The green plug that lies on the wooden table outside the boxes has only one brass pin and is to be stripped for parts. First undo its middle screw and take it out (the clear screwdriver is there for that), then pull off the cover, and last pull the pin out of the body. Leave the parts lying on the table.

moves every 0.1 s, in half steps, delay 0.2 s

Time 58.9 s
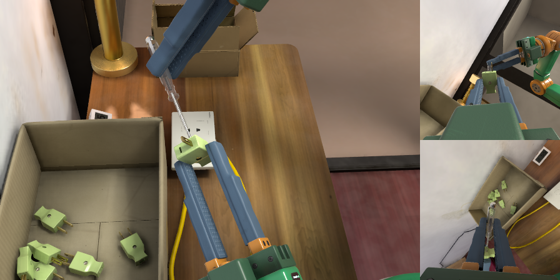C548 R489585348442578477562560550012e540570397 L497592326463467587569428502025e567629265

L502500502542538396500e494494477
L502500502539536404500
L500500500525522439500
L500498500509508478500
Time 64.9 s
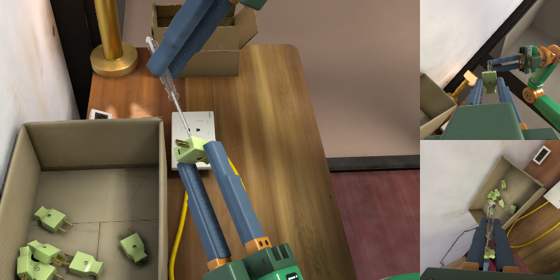C548 R489585348443579476562560550012e540571397 L497592326463467587559420495025e567629265

R504498497
hold
hold
R502498502
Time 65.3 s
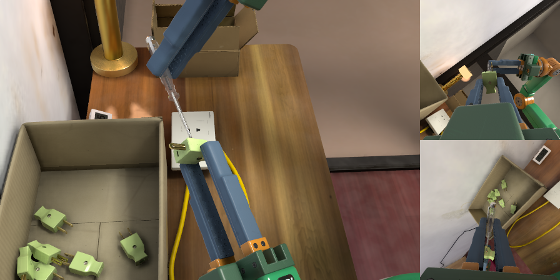C548 R489585348443579476562560550012e540571397 L497592326464467587556417492025e567629265

R501498504
hold
R504500497 L502500500503502493500
R505500495 L502500500514512463500
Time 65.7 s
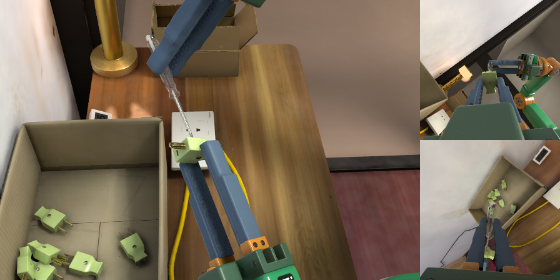C548 R489584349443579476562560550012e541571397 L497592326464467587556418492025e566629265

R503500495 L502500500529526430500
L502498500537532413500e495494479
L502498500536532411500
L502498500536532411500
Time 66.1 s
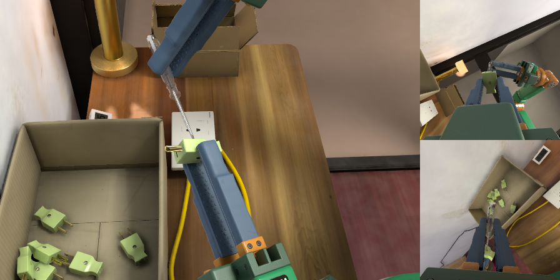C548 R489584348443579476562560550012e541571397 L497592326463467587531407478025e567629263

L502498500538534409500
L500498500538532411500
R500500498 L500500500536532411500
L502500500536532409500
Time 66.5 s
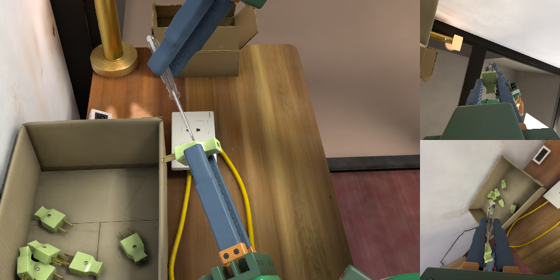C548 R489584348443579476562560550012e541570397 L497592326463468587462420454025e566627258

L502500500536532411500
R502498498 L502498500538532411500
L502500500535530415500
R500498502 L502500500522520448500
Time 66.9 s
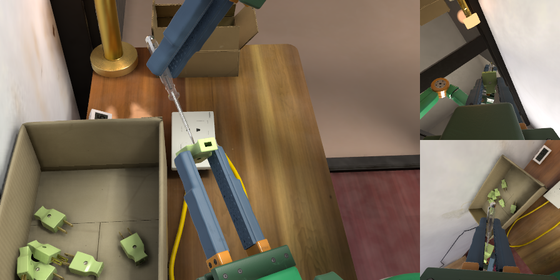C548 R489584348443579476562560550012e540571397 L497592326463468587414476455025e565626254

R497496507 L502498500506504487500
R497496509 L502498500484486541500
R499496508 L502500500465470585500
L502500500458462604500
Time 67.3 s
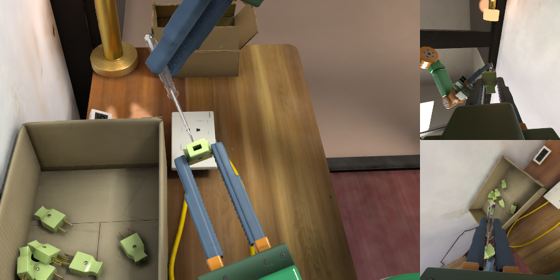C548 R489584349443579476562560550012e541570397 L497592326463467587407514465025e564625253

L502500500458462604500
R502500500 L500498500458462604500e501506520
L500498500456462606500
L502500500456462606500
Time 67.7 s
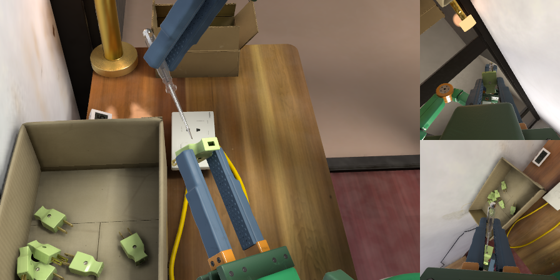C548 R488584350443579476562560550012e541570397 L497592326463467587431447451025e566627257

R504500499 L502500500456462604500
L502500500456462606500
R502500500 L502500498458464604500
L500500498458462604500
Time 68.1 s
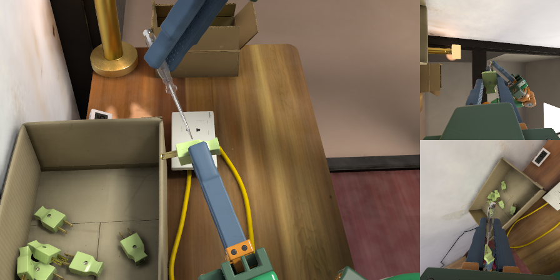C548 R489584350443579476562560550012e541570397 L497592326463467587505406467025e566628262

L500498500456460606500
L502498500456462606500
L502500498456462606500
L502500498456462606500
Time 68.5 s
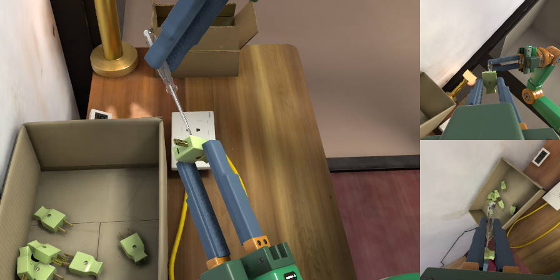C548 R489584350443579476562560550012e541571397 L497592326463468587575434507025e567629266

R500500498 L502498500458462604500
L502498500456462606500
L500500498456462606500
L502500498458462606500
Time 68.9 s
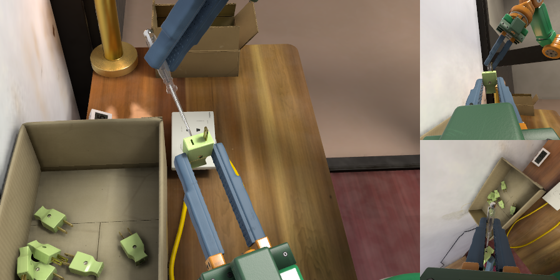C548 R488584350443579476562560550012e541571397 L497592326463468587590511542025e567629269

L502498500458462606500
L502498500457462608500
L502498500459464600500
L502500498476476563500
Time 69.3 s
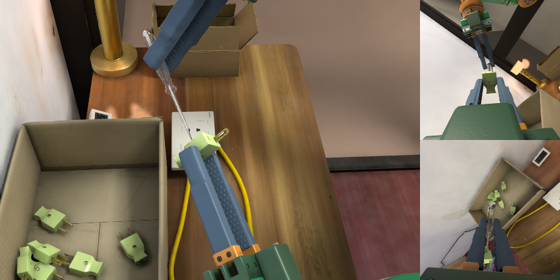C548 R488584350443579476562560550012e541571397 L497592326463468587529585544025e567629271

L502500498492492524500
L502500500499500504500
hold
R502498498
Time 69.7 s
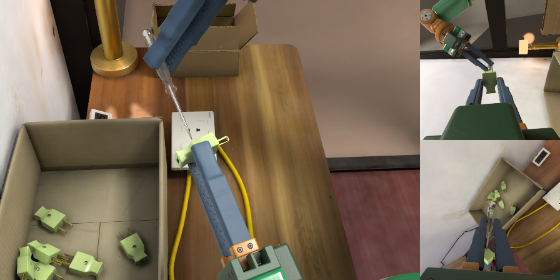C548 R488584350443579476562560550012e541571397 L497592326463467587489595531025e567629272

R503500491
R506504487500498500500 L502500498503502493500
R506504489 L502500498517516457500
L502498500533530418500
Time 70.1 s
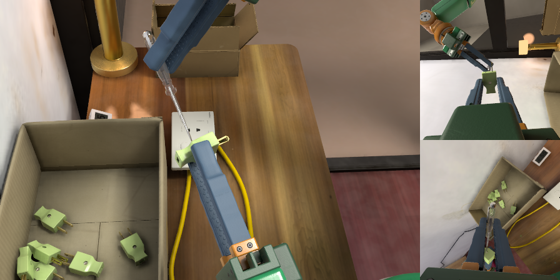C548 R488584349443579476562560550012e541570397 L497592326463468587490595531025e567629272

L500498500540536398500
L502500500542538396500
R504500497 L502500500544538394500
L502500500542538394500
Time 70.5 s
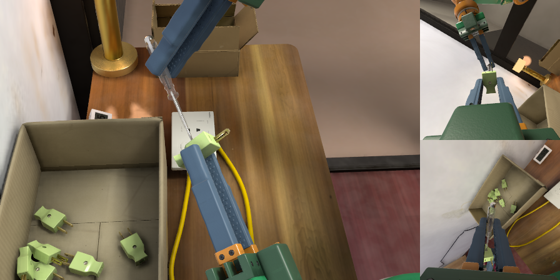C548 R489585348443579475562560550012e540571397 L497592326463468587550573548025e567629271

L502500500542538394500
R504500499 L500498500544538394500
L500498500544538394500
L502500502544538396500
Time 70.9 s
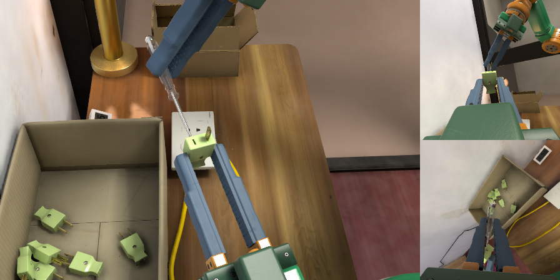C548 R489585348443579476562560551012e540571397 L497592326463468587592498538025e567629268

R504498497 L502500502544538396500
L502500500542538394500
L502498500544540394500
L502498500544540394500
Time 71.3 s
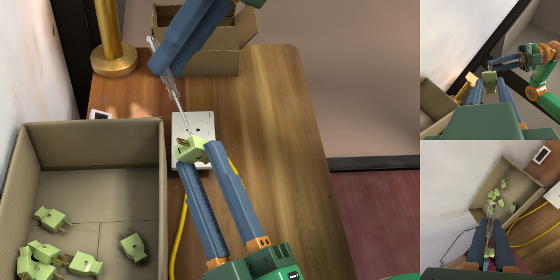C548 R489585348443579476562560551012e541571397 L497592326463468587567425501025e567629266

L502498502544540394500
L502498502544538396500
R500500498 L502500500544536396500
L502500500541536400500
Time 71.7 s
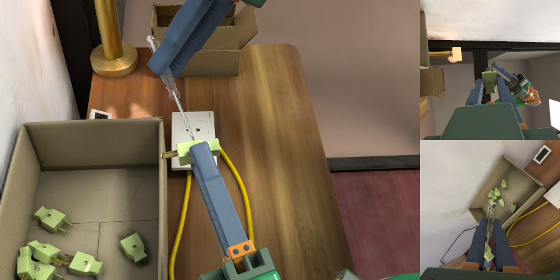C548 R489584348443579475562560551012e541571397 L497592326464468587481411459025e566628261

L502498500526522437500
hold
L502500500502502498500
hold
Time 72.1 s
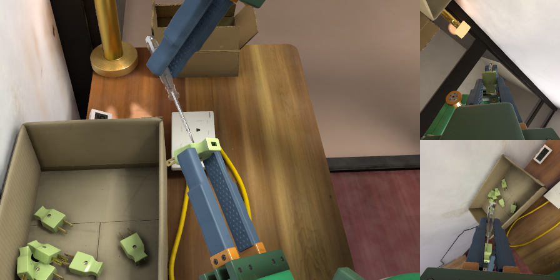C548 R489584348443579475562560551012e541571397 L497592326463467587437440451025e566627258

L500498500
hold
L502498500503502493500
L502500500517516457500e495494485
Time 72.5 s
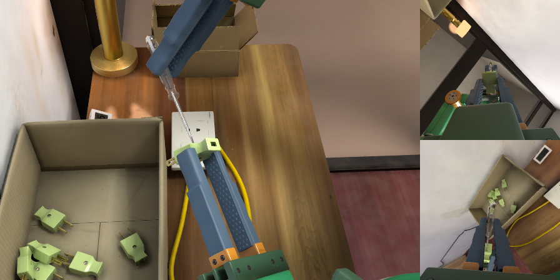C548 R489584348443579475562560550012e541571397 L497592326463467587437440451025e566627258

L502500500533530418500
L502500500540536398500
L502498500541534400500
R500496502 L502500500527520439500
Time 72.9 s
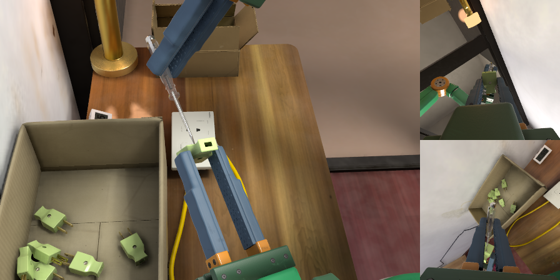C548 R489585348443579475562560551012e541571397 L497592326464468587413479456025e565626255

R499496506 L500500500508504485500
R497496509 L500498500484486541500
R499496508 L502498500465470585500
L502500500458464602500
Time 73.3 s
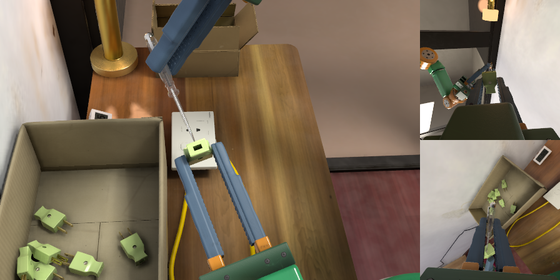C548 R489584349444579475562560551012e541571397 L497592326463467587407514465025e564625253

L502500500458462604500
L502498498456462606500
L502500498456462604500
R502500500 L502500500456462606500
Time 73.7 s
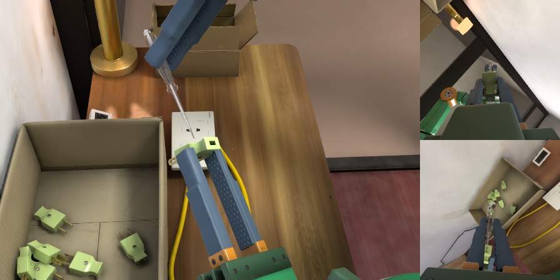C548 R489584350443579475562560551012e541571397 L497592326463467587438439451025e566627258

L500498500458464606500
L500498500456462606500
L502500500456462604500
L502500500456462606500
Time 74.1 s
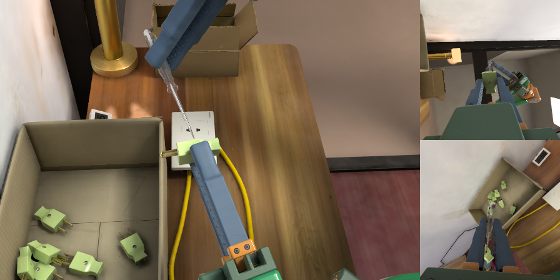C548 R489584350443579475562560550012e541571398 L497592326464467587525406475025e566629264

L502500500456462606500
L502500498458462606500
L502498498458462606500
R502500498 L500498500456462606500
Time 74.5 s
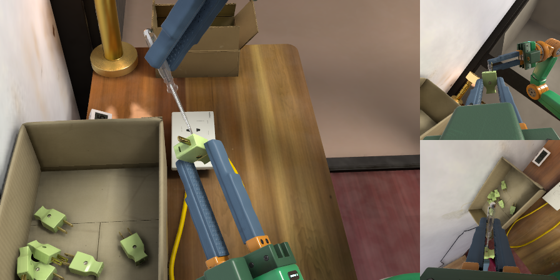C548 R489584350443579475562560550012e541571398 L497592326464468587581442512025e567629267

R500500498 L500500500456462606500
L502500498456462606500
L502500498458462606500
L502498500458462606500
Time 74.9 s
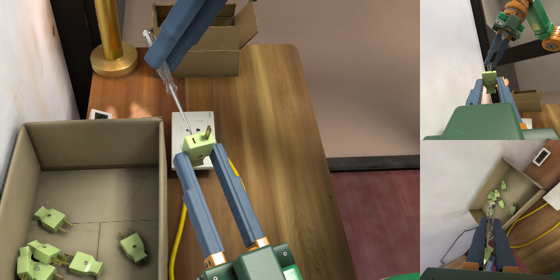C548 R488584350443579475562560550012e541571397 L497592326464468588587522544025e567629269

L502498500458462606500
L502500498456460606500
L502500498459464600500
L502500500476478563500
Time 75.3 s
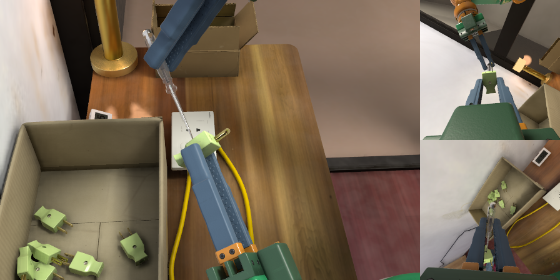C548 R488584350443579475562560550012e541571397 L497592326463468587529585544025e567629271

L502498500492492524500
hold
hold
R503502491
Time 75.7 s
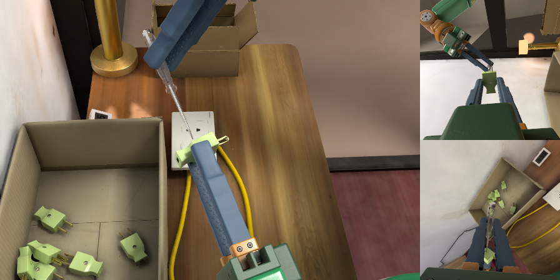C548 R488584350443579475562560550012e541571397 L497592326463468587488595530025e567630272

R506504487 L502500498503502493500
R506502489 L502500498517516457500
L502500500535530417500
R502500498 L502500500542536398500
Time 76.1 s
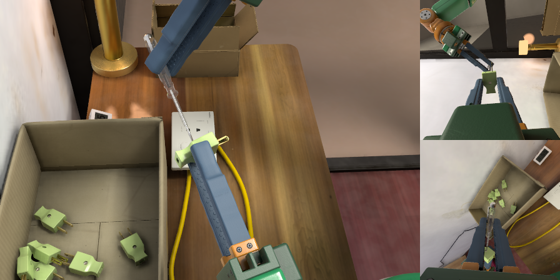C548 R489584348443579475562560550012e541571397 L497592326463468587495594533025e567630272

L502500500542538394500
R504500497 L502498500542538396500
L502498500544538394500
R504500499 L500500500544538396500
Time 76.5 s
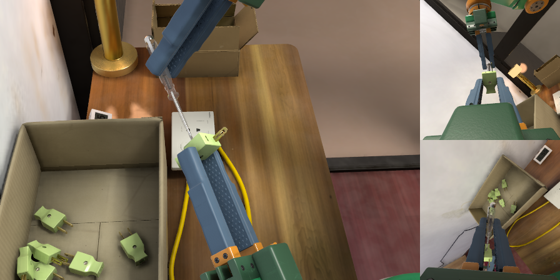C548 R489585348443579475562560550012e540571397 L497592326463468587566557549025e567630271

R504500499 L500500500544538394500
L502498500544540394500
L502498500544540394500
L502500500544538396500
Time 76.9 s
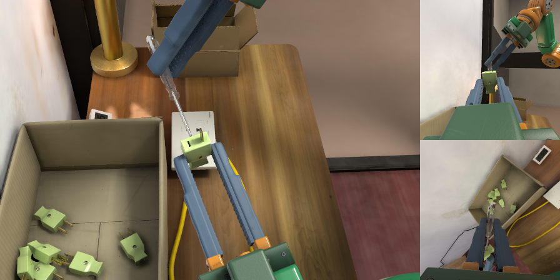C548 R489585348443579476562560550012e541571397 L497592326463468587591467526025e567629268

L502500500544538396500
L502498502544540394500
L502498502544540394500
L502498500542538394500
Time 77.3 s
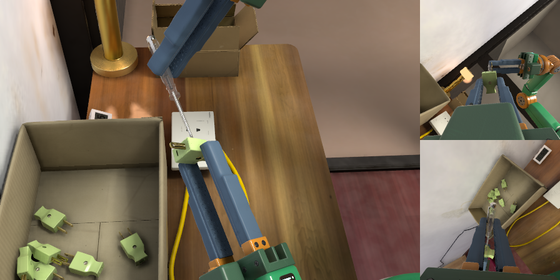C548 R489585348443579475562560551012e541571397 L497592326463467587541410484025e567629265

L502500500542538396500
L502500500544538396500e494494477
R502498498 L502498500546538393500
R502498498498500500500 L502498500544538394500
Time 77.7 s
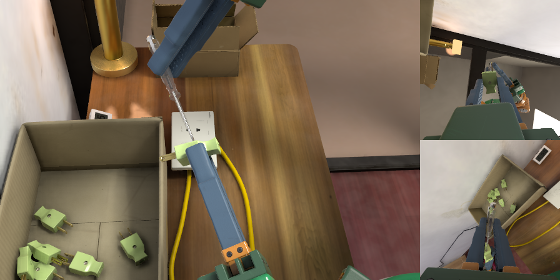C548 R489585348443579476562560551012e541571397 L497592326463468587471415456025e566628262

L502500500544538394500
L502500502544538394500
L502500500539536403500
R498498502 L502498500525522439500
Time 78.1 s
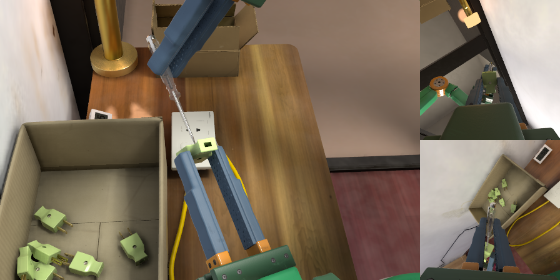C548 R489584348443578475562561550012e541571397 L497592326463467587410490458025e565626255

R497496507 L502498500508504485500
R497496509 L502498500484486541500
R499496508 L502500500467470584500
R501498504 L502500500460464602500
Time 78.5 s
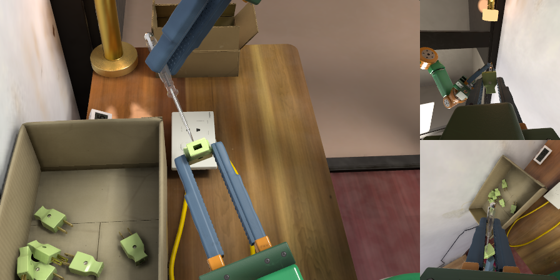C548 R489584349444579475562561550012e541571397 L497592326463467587407513465025e564625253

L502500500458462604500
L500500500456462606500
R502500500 L500498500456462606500
L502498500456462604500
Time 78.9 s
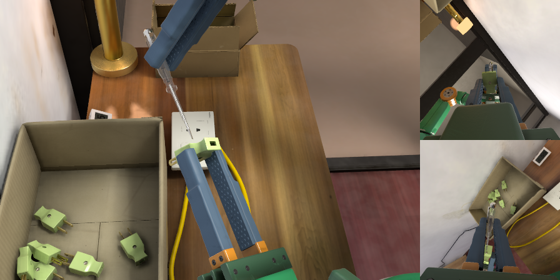C548 R489584350443578475562561550012e541571398 L497592326463467587438439451025e566627259

L502498498456462606500
L502500498456462606500
L502500500458462606500
L502500500458462606500
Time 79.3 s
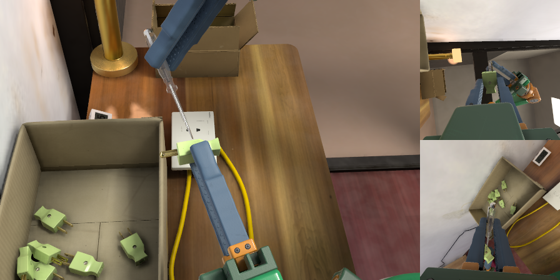C548 R489584350443578475562561550012e541571398 L497592326464468587515405471025e566629263

L500500498456462606500
L500500500456462604500
L502498500456462604500
L502498500458462606500
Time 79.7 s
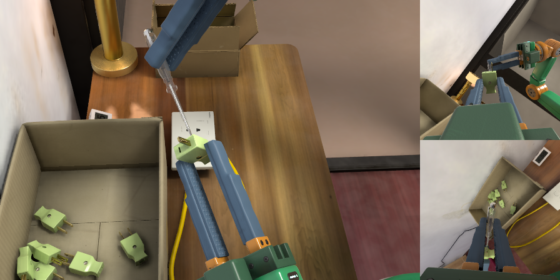C548 R489584350443578475562561550012e541571398 L497592326464468587581442512025e567629267

L502500498457462608500
R500500498 L502500498456462606500
L502498500456460606500
L500498500458462606500
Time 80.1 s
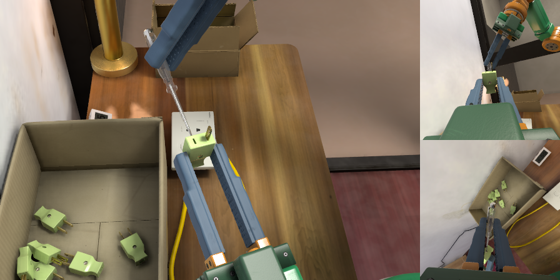C548 R489584350443578475562561550012e541571398 L497592326464468587587522544025e567629269

L502500498457462608500
L502500498456462606500
L502500500461464597500
L502498500476478563500
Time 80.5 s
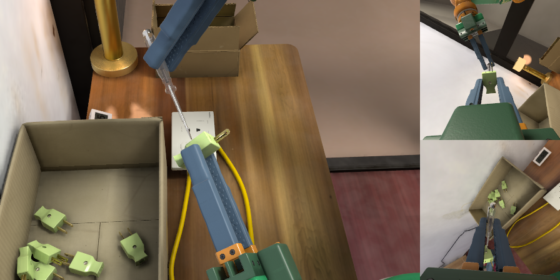C548 R488584350443578475562561550012e541571397 L497592326463468587528586543025e567630271

R500498498 L502498498492492524500
hold
hold
L502500500500500500500
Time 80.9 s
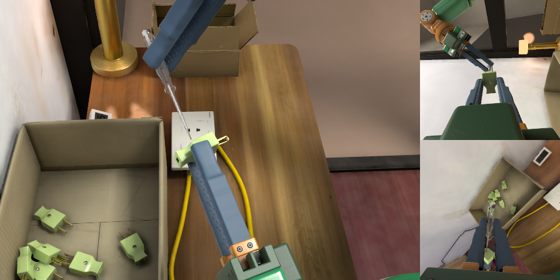C548 R488584350443579475562561550012e541571397 L497592326463468587489595530025e567630272

hold
R503502495
R507504491
R506504489500498498500 L502500500509508480500
R505502491 L502500500525522441500
R503500495 L502500498535532413500
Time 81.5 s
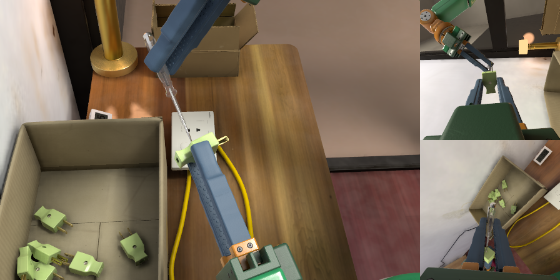C548 R489584349443578475562561550012e541571397 L497592326463468587491595531025e567630272

L502498498537534405500
L502498500539534404500
R504500499 L502500500539534403500
L502500500539536403500
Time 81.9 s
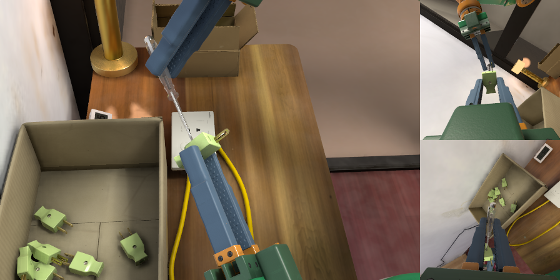C548 R489585348444579474562560550012e540571397 L497592326463468587553570548025e567630271

L500500500539536403500
L500500500539534404500
L502498500539534404500
R504498499 L502498500539536403500
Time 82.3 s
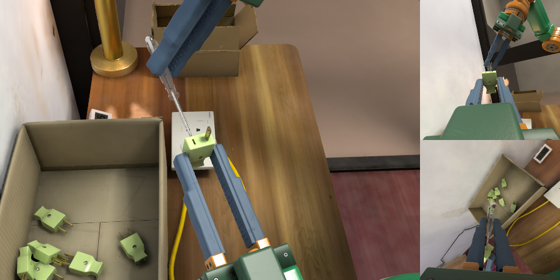C548 R489585348444579475562560550012e540571397 L497592326463468587593492536025e567629268

L502498500539536403500
L502500502541534402500
L502500500541534402500
L502500500539536404500
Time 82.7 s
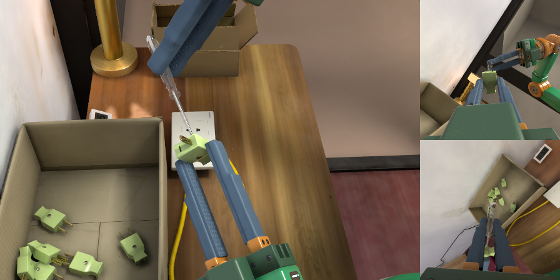C548 R489584348444579474562560551012e541571397 L497592326463468587573432506025e566629266

L502498500539536403500
R502500498 L502500500541536402500
L502500500541534402500
L502498500531526426500
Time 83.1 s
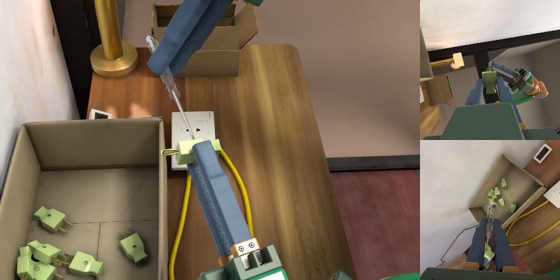C548 R489584348444579474562560551012e541571397 L497592326463468587507405468025e566629263

L502498500515514465500
hold
L500500500502500498500
hold
